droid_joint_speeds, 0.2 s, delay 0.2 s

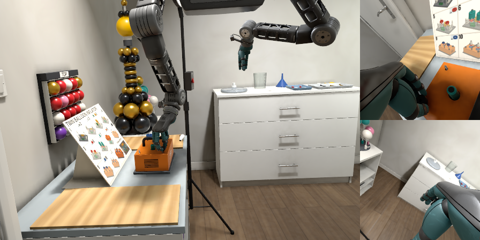R joints 5 43 -47 134 0 -83 61, 370 -139 394, 0 0 -100, 100 -1 0, 96, tips 15 -12 123, 21 106 124, 4 106 125, -13 107 122. L joints -58 5 -11 96 -16 -76 173, -116 267 113, 0 -1 -100, 88 -48 0, 16, tips 15 -29 124, 24 -59 126, 6 -61 125, -11 -43 56. Torso joints 645. Base. Camera -1239 100 476, 97 7 -22, 6 -100 -6

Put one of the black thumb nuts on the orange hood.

[0.00, 0.00, 0.00, 0.00, 0.00, 0.00, 0.00, 0.00, 0.000, 0.000, 0.000, 0.000, 0.000, 0.000, 0.000, 0.000, 0.000, 0.000, 0.000, 0.000, 0.01, 0.00, 0.00, -0.01, 0.00, 0.00, 0.00, 0.99, 0.000, 0.000, 0.000, 0.000, 0.000, 0.000, 0.000, 0.000, 0.000, 0.000, 0.000, 0.000, 0.000, 0.000, 0.000, 0.00]
